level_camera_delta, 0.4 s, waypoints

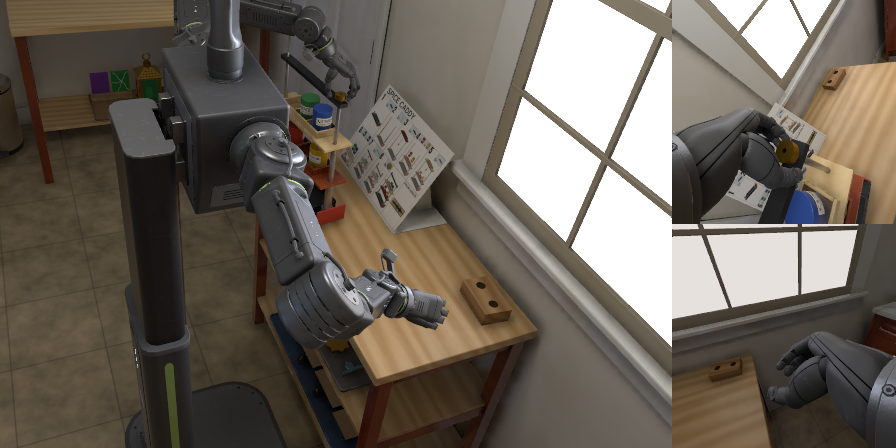R 282 937 925, 20 71 68, 96 0 -28, 24, tips 13 21 104, 18 58 106, 3 58 105, -11 58 103, -23 60 91. L 96 821 1543, -2 100 0, -100 -2 6, 38, tips 12 -14 105, 18 -65 105, 3 -65 106, -11 -64 102, -23 -66 91. Base. Camera 1240, 7 63 77, 99 -11 0

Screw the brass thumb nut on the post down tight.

R501500500 L502498500500408498499t500501500i500500500m500500500r500500500l500499500
